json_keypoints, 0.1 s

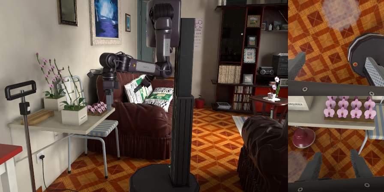R 203 -175 192, 72 -8 -68, -11 -99 1, 52. L 341 439 253, 0 0 -100, 0 -100 0, 110. Base. Camera 246 1493 542, -6 -97 -23, -100 6 0
{"right": {"points": [115.8, -164.9, 273.9, 206.7, -139.4, 191.5, 198.9, -210.7, 192.1]}, "left": {"points": [340.8, 438.9, 373.2, 340.7, 373.8, 253.3, 340.7, 503.8, 253.2]}, "base": [0.0, 0.0, 0.000]}

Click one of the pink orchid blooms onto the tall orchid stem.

{"right": {"points": [150.2, -162.2, 266.1, 239.2, -138.2, 181.3, 230.2, -209.3, 182.1]}, "left": {"points": [342.2, 439.2, 372.8, 341.9, 374.0, 252.9, 341.9, 504.0, 252.7]}, "base": [-0.2, 0.0, 0.000]}
